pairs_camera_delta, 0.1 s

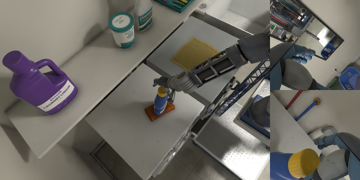R 143 -1 894, 10 45 89, -73 -58 38, 81, tips 13 -11 103, 20 89 104, 5 90 105, -9 34 55. L 540 38 267, 11 44 89, 68 -69 26, 81, tips 13 10 103, 18 -89 104, 3 -89 105, -11 -90 102. Camera 1087, -10 -45 -89

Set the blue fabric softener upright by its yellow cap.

R: position x=+1 y=+5 z=+11 thumb thumb_x=+0 thumb_y=+0 thumb_z=+0 index index_x=+0 index_y=+0 index_z=+0 ring ring_x=+0 ring_y=+0 ring_z=+0 | L: rotation rx=+0.0 ry=+0.0 rz=+0.0
